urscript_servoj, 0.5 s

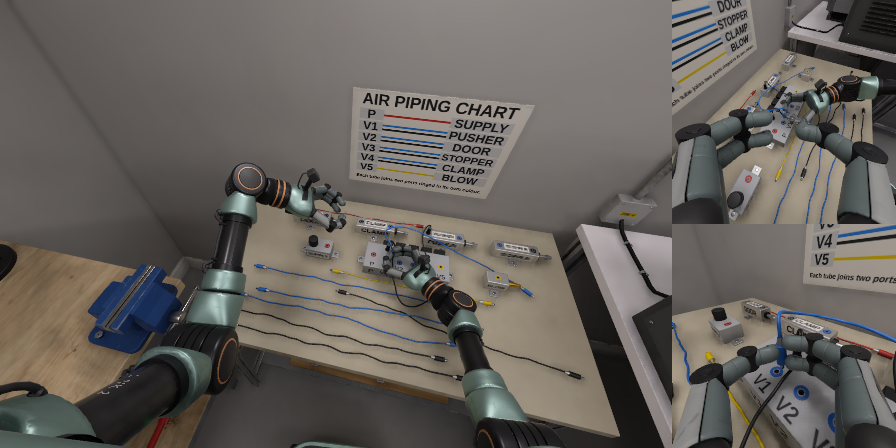R joints 13 1 57 102 -39 -23, 643 -105 81, 78 61 -15, 62 -79 3, 4, tips 0 -14 132, 12 6 132, -12 8 131. L joints 29 -1 84 56 -89 27, 610 37 266, 23 -83 -50, -96 -26 0, 22, tips 0 20 129, 12 -19 131, -12 -19 131. Torso joints 810. Base. Camera 132 7 769, 66 7 -75, 10 -100 0
servoj([0.2299, 0.0176, 0.9911, 1.7889, -0.6789, -0.4071]) # right
rq_move(247) # right
set_thumb([0.000, -0.014, 0.132]) # right
set_index([0.012, 0.006, 0.132]) # right
set_middle([-0.012, 0.008, 0.131]) # right
servoj([0.5014, -0.0142, 1.4596, 0.9741, -1.5496, 0.4678]) # left
rq_move(211) # left
set_thumb([0.000, 0.020, 0.129]) # left
set_index([0.012, -0.019, 0.131]) # left
set_middle([-0.012, -0.019, 0.131]) # left
set_torso([0.810])
set_base([0.000, 0.000, 0.0000])

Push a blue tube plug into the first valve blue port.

servoj([0.2150, -0.0033, 1.0408, 1.7316, -0.6618, -0.3557]) # right
rq_move(255) # right
set_thumb([0.000, 0.007, 0.117]) # right
set_index([0.012, -0.009, 0.121]) # right
set_middle([-0.012, -0.007, 0.121]) # right
set_middle([-0.012, -0.018, 0.131]) # left
set_base([0.000, 0.000, -0.0002])
